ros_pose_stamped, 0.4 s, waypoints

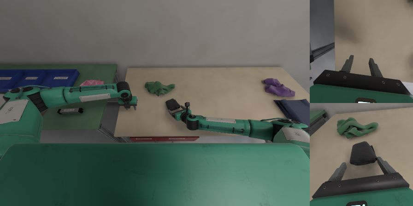R 511 -161 853, 76 29 -59, 35 -94 0, 97. L 489 171 902, 0 -1 -100, -1 -100 1, 49. Base. Head 0 57. Camera 125 0 1546, 54 0 -84, 0 -100 0
right_pose: {position: {x: 0.5114, y: -0.1608, z: 0.8534}, orientation: {x: -0.877, y: -0.157, z: -0.447, w: 0.082}}
right_gripper: {position: 0.0974}
left_pose: {position: {x: 0.4894, y: 0.1705, z: 0.9017}, orientation: {x: 1.000, y: -0.004, z: 0.001, w: 0.004}}
left_gripper: {position: 0.0487}
base: {forward: 0.0000, left: 0.0000, turn_left: 0.000}
head: {pan: 0.001, tilt: 1.000}

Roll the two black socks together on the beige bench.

right_pose: {position: {x: 0.5126, y: -0.1624, z: 0.8713}, orientation: {x: -0.920, y: -0.164, z: -0.349, w: 0.066}}
right_gripper: {position: 0.0799}
left_pose: {position: {x: 0.4894, y: 0.1706, z: 0.9017}, orientation: {x: 1.000, y: -0.004, z: 0.001, w: 0.004}}
base: {forward: 0.0000, left: 0.0001, turn_left: 0.000}
head: {pan: 0.003, tilt: 0.999}
